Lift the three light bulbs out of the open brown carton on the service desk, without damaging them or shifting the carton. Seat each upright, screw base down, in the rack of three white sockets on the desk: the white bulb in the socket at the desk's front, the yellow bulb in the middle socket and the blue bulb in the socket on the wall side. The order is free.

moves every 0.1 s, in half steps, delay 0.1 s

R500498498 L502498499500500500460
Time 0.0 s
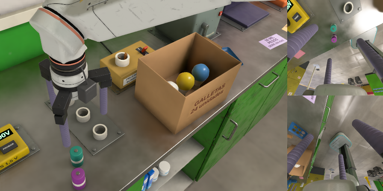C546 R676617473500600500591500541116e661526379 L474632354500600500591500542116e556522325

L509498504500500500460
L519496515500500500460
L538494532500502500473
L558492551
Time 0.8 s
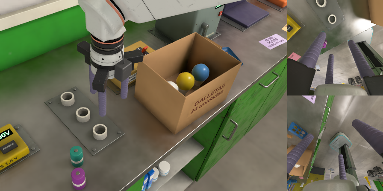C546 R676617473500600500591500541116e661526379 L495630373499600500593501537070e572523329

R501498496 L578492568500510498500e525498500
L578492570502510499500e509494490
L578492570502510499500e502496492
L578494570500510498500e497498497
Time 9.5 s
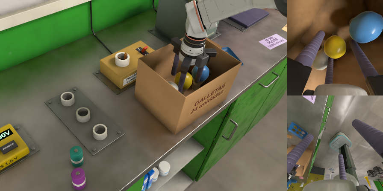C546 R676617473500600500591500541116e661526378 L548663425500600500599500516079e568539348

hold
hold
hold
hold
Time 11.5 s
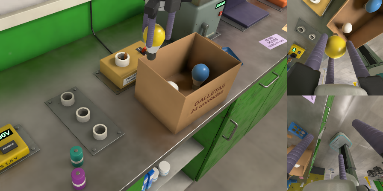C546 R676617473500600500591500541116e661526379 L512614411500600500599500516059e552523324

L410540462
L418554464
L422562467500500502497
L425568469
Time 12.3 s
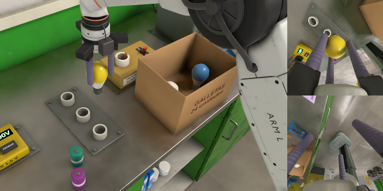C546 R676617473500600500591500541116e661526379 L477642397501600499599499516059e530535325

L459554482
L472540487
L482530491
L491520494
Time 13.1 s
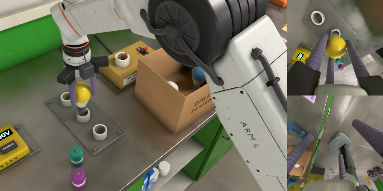C546 R676617473500600500591500541116e661526378 L469654394500600500599500516059e523542327

hold
hold
hold
L504496499
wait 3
L502508499
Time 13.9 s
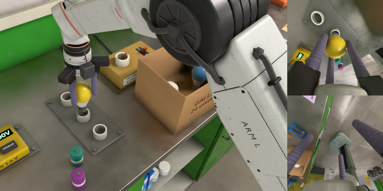C546 R676617473500600500591500541116e661526379 L470654395500600500599500516059e524542327

L502518499
L502522499
L502522499
L501520496
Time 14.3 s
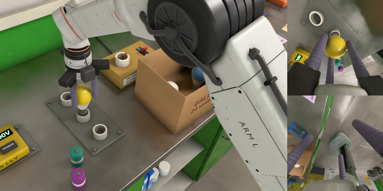C546 R676617473500600500591500541116e661526379 L470659395500600500599500516059e523544329

L501518496
L502516499
L502512499
hold
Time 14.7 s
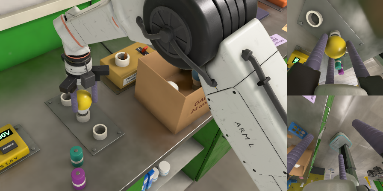C546 R676617473500600500591500541116e661526378 L470663394500600500599500516059e522545330

hold
L502500499500500500526
hold
hold
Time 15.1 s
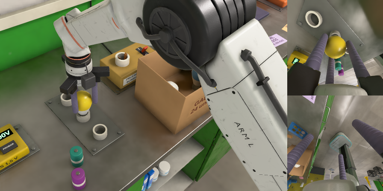C546 R676617473500600500591500541116e661526379 L470663394500600500599500516064e522545330

hold
hold
L500496498
hold
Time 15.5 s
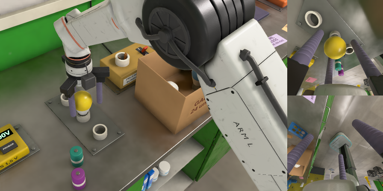C546 R676617473500600500591500541116e661526378 L470663395500600500599500516085e522546330

hold
hold
L502482499
L502464499
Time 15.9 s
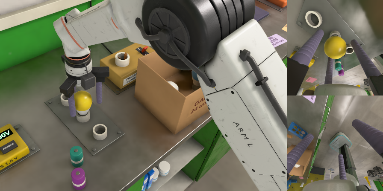C546 R676617473500600500591500541116e661526378 L470662395500600500599500516085e522545329

L508444500
L520430501500502500500
L543424508500508500500
L567428514500514500500
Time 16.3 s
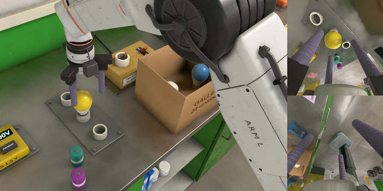C546 R676617473500600500591500541116e661526378 L474648396500600500599500514085e527538325

L580436519498518501500
L586444521498522501500
L589450522498524500500
L592454520498524500500
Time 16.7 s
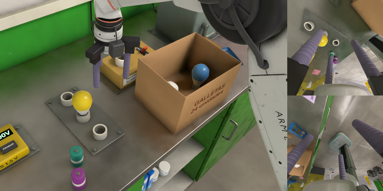C546 R676617473500600500591500541116e661526379 L493636400499600499600501498085e538529323

L594460521498522501500
L593466523498522501500
L597474524498524500500
L597484524498524500500
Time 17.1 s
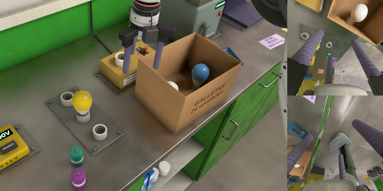C546 R676617473500600500591500541116e661526379 L514628406497600498598503480085e548524323

L595502523498522500500
L593518523498518500500
L574542518498512500500
L551558510500508500500
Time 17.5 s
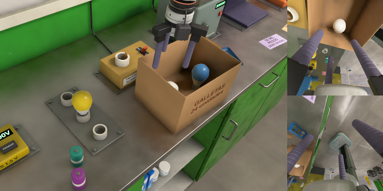C546 R677617473500600500591500541116e661526379 L533633411496600496594503466085e556524327

L524564504
L504560499
L497550495
L497536495
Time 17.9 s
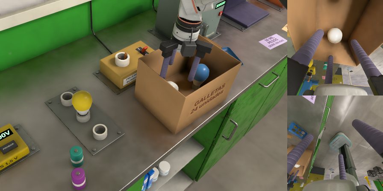C546 R676617473500600500591500541116e661526379 L536646412496600497594503465085e556528333

L499522496
L500512498
L500506498
hold
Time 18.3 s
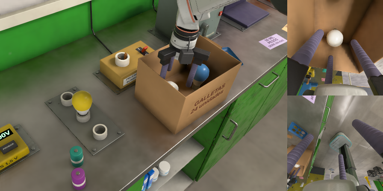C546 R676617473500600500591500541116e661526379 L536650412496600497594503465085e556529335

hold
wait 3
L497498495
hold
L499498498
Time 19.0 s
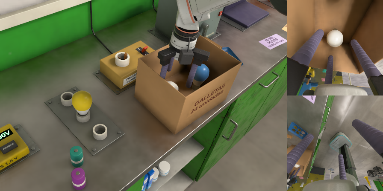C546 R676617473500600500591500541116e661526379 L536650411496600497594503465085e556529334

hold
hold
L500512498
L499526498500498500500
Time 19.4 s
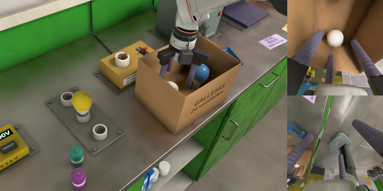C546 R676617473500600500591500541116e661526379 L536652412496600497594503465085e555529335

L499538498
L499542498500498500500
L499538496
L499526496
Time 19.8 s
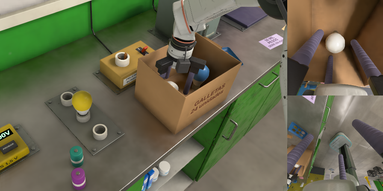C546 R676617473500600500591500541116e661526379 L535660412496600496594502466085e555533339

L499516496
L500510498
L500504498
hold
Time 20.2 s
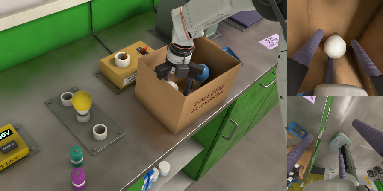C546 R676617473500600500591500541116e661526378 L535663411496600497594503466085e554534340

L499498498500500500472
hold
hold
hold
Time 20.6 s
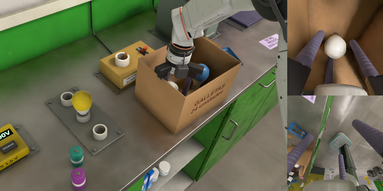C546 R676617473500600500591500541116e661526379 L535663411496600496594502466059e554534340

hold
hold
L501498496500500500497
hold
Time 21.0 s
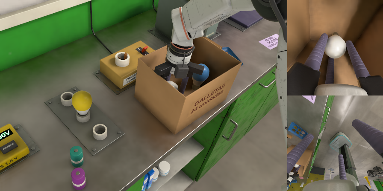C546 R676617473500600500591500541116e661526379 L535663411496600496594502466059e554534340

hold
hold
L500482498
L500462498
L499434498
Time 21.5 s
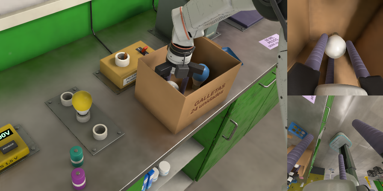C546 R676617473500600500591500541116e661526379 L535660411496600496594502466059e555533339

L499412498
L499398498
L499394498
L495394495500498500500
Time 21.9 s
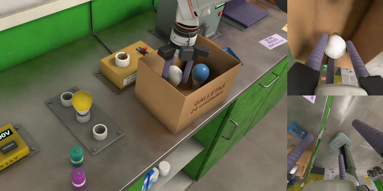C546 R676617473500600500591500541116e661526379 L535641411496600497594503466059e557525329

L487394493500496500500
L477402486498496500500
L462416476498494500500
L442444459500494500500
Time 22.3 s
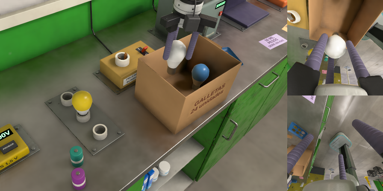C546 R677617473500600500591500541116e661526379 L531619409496600496595503469059e557520320

L424474447500494500500
L418510441500492498500
L419536443500492500500
L424554449500494500500
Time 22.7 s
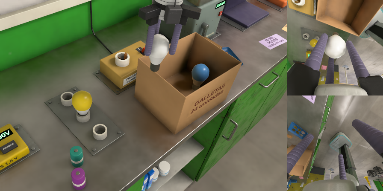C546 R676617473500600500591500541116e661526379 L515616398497600497597502474059e549519313

L429564452500494502500
L435570455500492502500
L439572456500492500500
L440574459500494500500
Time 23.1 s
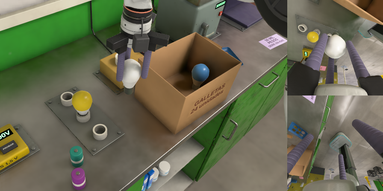C546 R676617473500600500591500541116e661526379 L500631389497600496598502480059e539523312

L443572462500494502500
L452566468
L463556475
L476542482
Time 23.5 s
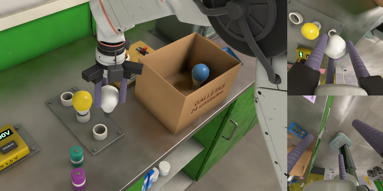C546 R676617473500600500591500541116e661526379 L488647381497600496599502483059e531528314

L484530488
L492518492
L497512495
hold
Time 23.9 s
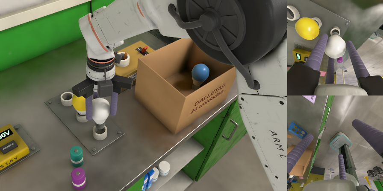C546 R676617473500600500591500541116e661526379 L484654379497600496598502483059e528530315

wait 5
L502498499
hold
hold
L502506499
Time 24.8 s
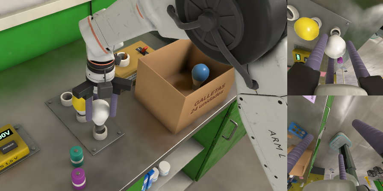C546 R676617473500600500591500541116e661526379 L484654379497600496598503483059e528530315

L504516499
L502522499
L502522499
L501522496
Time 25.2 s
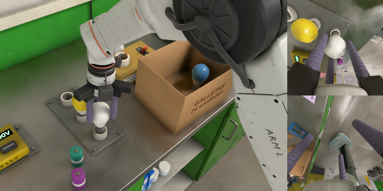C546 R676617473500600500591500541116e661526379 L484658379497600496598502483059e527532317

L501518496
L502514499
L502510499
L502504499
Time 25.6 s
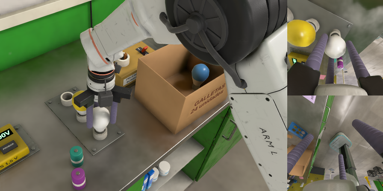C546 R676617473500600500591500541116e661526379 L484662379497600496598502483059e526534319

hold
hold
L500498498500498500526
hold
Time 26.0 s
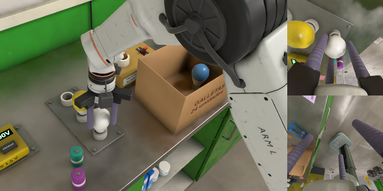C546 R676617473500600500591500541116e661526379 L484663379497600496599502484062e526534319

hold
hold
hold
hold
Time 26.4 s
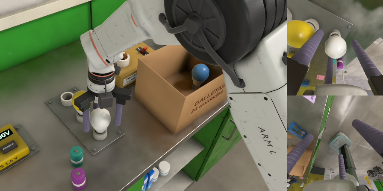C546 R676617473500600500591500541116e661526379 L484663379497600496599502484085e526534319

hold
hold
L502482499
L504464501
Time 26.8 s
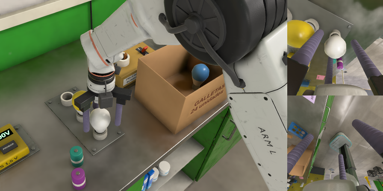C546 R676617473500600500591500541116e661526379 L484662379497600496599502484085e527533318

L511440505
L520424511500498500500
L539418526500492500500
L558426539500486498500
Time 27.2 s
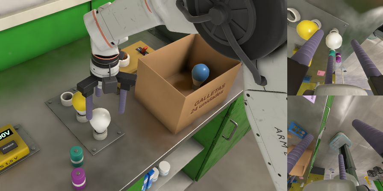C546 R676617472500600500591500541116e661526379 L489647382497600496599503486085e533527315

L571434548500480498500
L576442551500474498500
L578448554503470497500
L579454554503470497500
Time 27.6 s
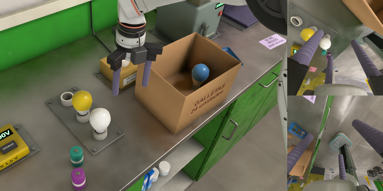C546 R676617473500600500591500541116e661526379 L505634394499600497600501506085e546522318

L581460555501472496500
L583466555501472496500
L585472558503470497500
L584480560503470497500
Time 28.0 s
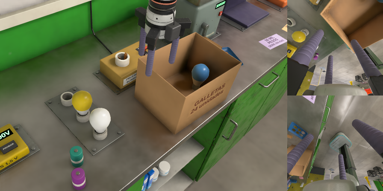C546 R676617473500600500591500541116e661526379 L524626407501600498596499528085e559522325

L586488560501472496500
L586496560501472496500
L586502560503470497500
L584510560503472497500
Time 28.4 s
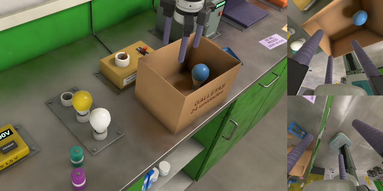C546 R676617473500600500591500541116e661526379 L543625421504600499587497549085e569525333

L583518557502474499500e523532543
L579530554502478499500e502534542
L567544547502486499500e490536541
L547558534502492499500e482536539
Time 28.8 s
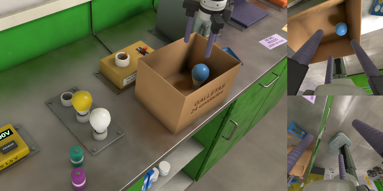C546 R677617473500600500591500541116e661526378 L562634434504600501578496563085e572532342

L525564516502496499500e482532533
L508562502
L501552496
L499538496
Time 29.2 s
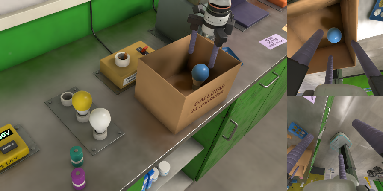C546 R676617473500600500591500541116e661526378 L564646436505600501577496564085e570537347

L500524498
L500514498
L499506498
hold
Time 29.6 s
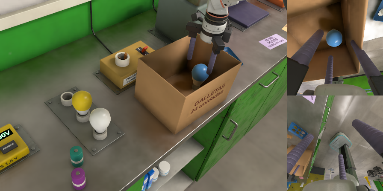C546 R677617473500600500591500541116e661526378 L564650436505600501577495563085e570539348

L499498496
hold
L500500498
L499512498500500498500
L499526496
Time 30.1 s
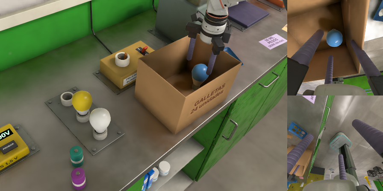C546 R677617473500600500591500541116e661526378 L564650436505600502577495563085e570539349

L499536498500500498500
L500542498500500498500
L501536496
L501526496
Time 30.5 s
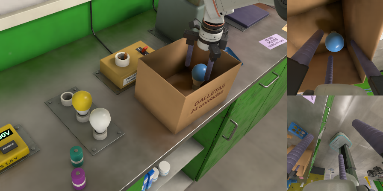C546 R676617473500600500591500541116e661526378 L564660436507600501577494563085e569543352

L501516496
L499510496
L499504498
hold
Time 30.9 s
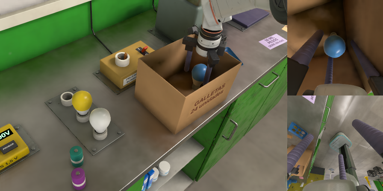C546 R677617473500600500591500541116e661526378 L564663436506600502577494563085e569544353

hold
L499496498500500498472
hold
hold
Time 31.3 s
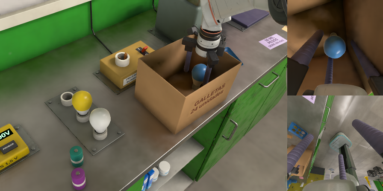C546 R677617473500600500591500541116e661526378 L564663436507600502577493563079e568544353

hold
hold
hold
hold
L501498496500500500497
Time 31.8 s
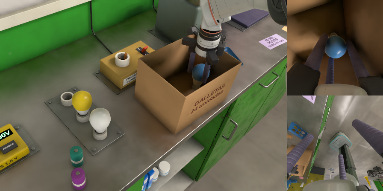C546 R677617473500600500591500541116e661526378 L564663436507600502577493563059e568544353

hold
hold
L499498498
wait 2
L497498497
L497500495
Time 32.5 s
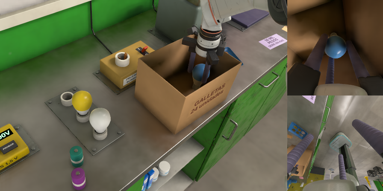C546 R677617473500600500591500541116e661526378 L564663436507600501577493563058e568544353

L497500495
hold
hold
L499484498
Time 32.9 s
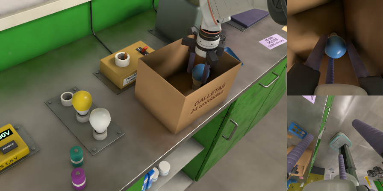C546 R677617473500600500591500541116e661526378 L564663436507600502577493563058e568544353

L499466498
L497444497
L494432492
L474426488
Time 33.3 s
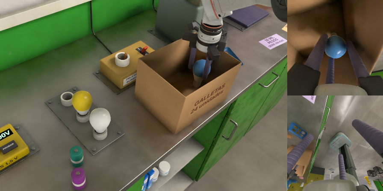C546 R676617473500600500591500541116e661526378 L563654436507600502577493563058e568539349

L453426480
L438426477
L430426475
L424426473500498500500
